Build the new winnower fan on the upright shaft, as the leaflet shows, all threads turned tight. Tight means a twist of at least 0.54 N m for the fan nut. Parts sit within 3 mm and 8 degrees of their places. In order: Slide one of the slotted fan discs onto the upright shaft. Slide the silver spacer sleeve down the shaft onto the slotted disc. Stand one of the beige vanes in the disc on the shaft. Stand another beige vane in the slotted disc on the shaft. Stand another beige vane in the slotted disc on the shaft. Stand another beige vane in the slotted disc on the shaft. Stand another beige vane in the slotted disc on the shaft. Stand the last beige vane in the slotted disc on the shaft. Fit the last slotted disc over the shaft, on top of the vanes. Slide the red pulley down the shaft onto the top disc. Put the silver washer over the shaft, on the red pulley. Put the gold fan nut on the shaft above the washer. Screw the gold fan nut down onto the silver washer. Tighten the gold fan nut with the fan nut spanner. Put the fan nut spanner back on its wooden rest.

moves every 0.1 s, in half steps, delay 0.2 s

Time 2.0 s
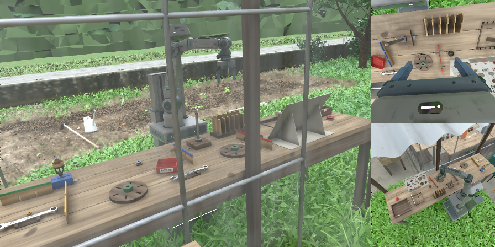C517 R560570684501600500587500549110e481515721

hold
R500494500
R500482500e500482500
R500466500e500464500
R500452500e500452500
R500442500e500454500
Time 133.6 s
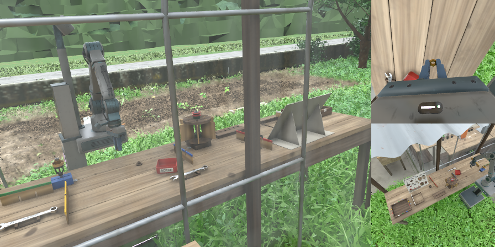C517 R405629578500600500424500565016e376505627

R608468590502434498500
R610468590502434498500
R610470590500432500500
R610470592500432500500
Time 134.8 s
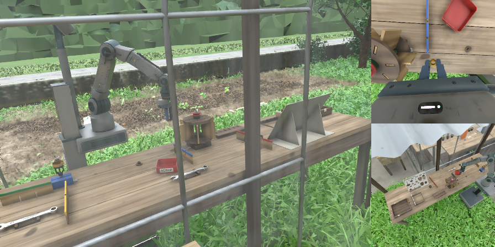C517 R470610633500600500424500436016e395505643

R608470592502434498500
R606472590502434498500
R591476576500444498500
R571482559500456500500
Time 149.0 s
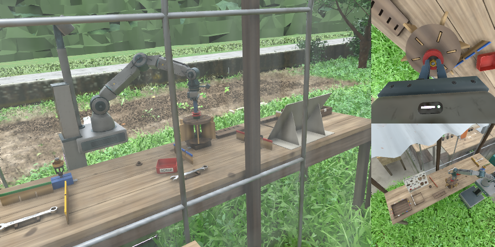C517 R507609665500600501485502401016e427529693

hold
R500500500500474500500
R498500500500426500500
R498500498500386500500
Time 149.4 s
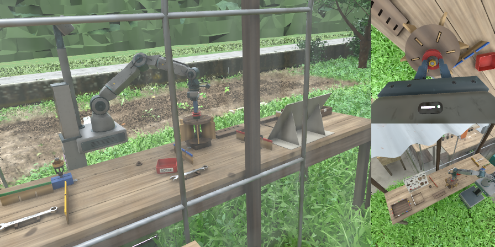C517 R508609664501600501486501401030e427529693

R500500498500370502500
R502500498500370502500
R502500500502370500500
R500500500502370500500
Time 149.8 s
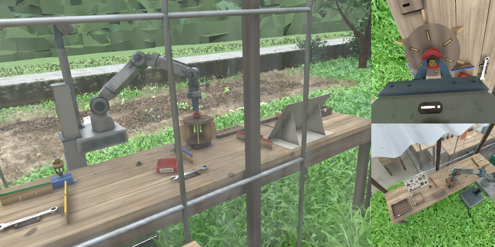C517 R507609664500600500539500408030e427526688

R500500500500370500500
R502502500500370500500
R502500500500370500500
R500498500500370500500
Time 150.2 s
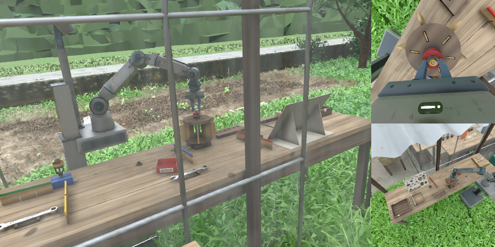C517 R508609664500600500599500483030e426524682

R500500502500370500500
R500502502500368500500
R500500500500368500500
R500498500500370500500
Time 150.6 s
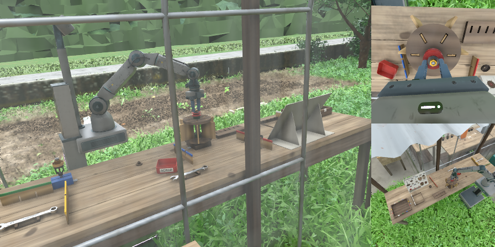C517 R508609664500600500582500558030e425523676

R500498502500370500500
R500500502500370500500
R500500502500370500500
R500500502500370500500
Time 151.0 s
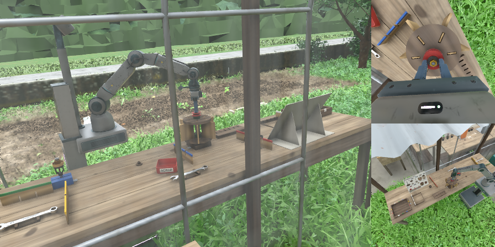C517 R508609665501600500494500600030e425522669

R500500502500370500500
R498500500500370500500
R498500500500370500500
R498500500500370500500
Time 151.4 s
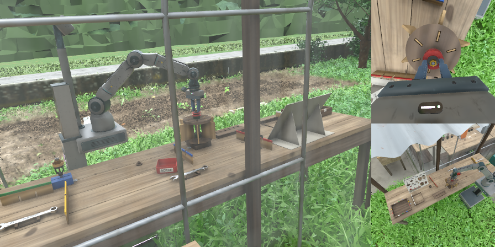C517 R508609665501600500418501558030e424522663

R500500500500368500500
R498500500500368500500
R498500500500370500500
R498502500500370500500
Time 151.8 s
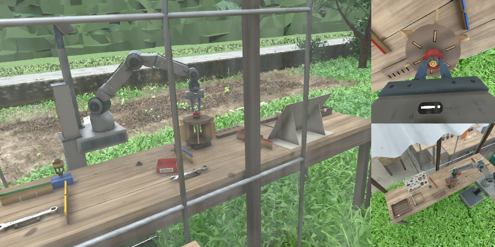C517 R508609665501600501404501472030e424523657

R500500498500370500500
R500500498502396500500
R500500500502444500500
hold
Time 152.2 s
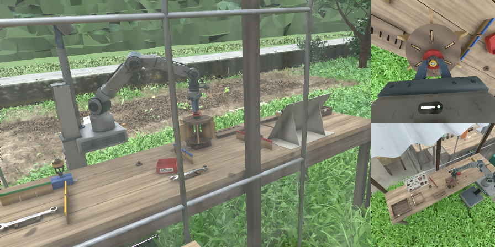C517 R507609665500600500462501408030e424525650

hold
hold
hold
hold
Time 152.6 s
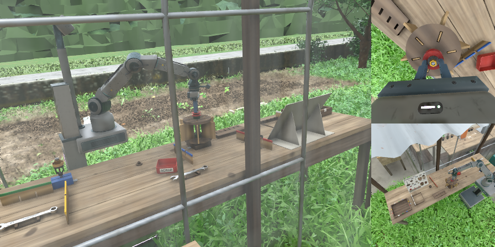C517 R507609665500600501486501401030e425526648

R500500500500500500470
hold
hold
hold
R500500500500528500500
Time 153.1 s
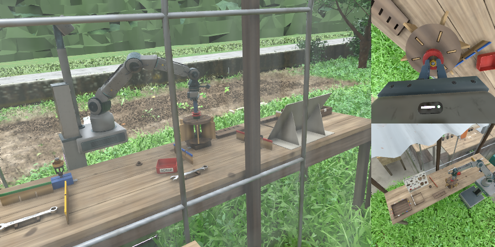C517 R507609665500600501486501401016e425526648

R500500500500574500500
R500500500498612500500
R500500500498628500500
R502500500500630500500e500492528
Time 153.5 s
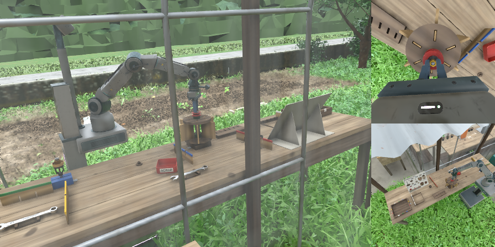C517 R507609665500600501465501406016e424525650

R502500500500630502500
R502500500500630502500
R502500498498632502500
R502500498498632502500
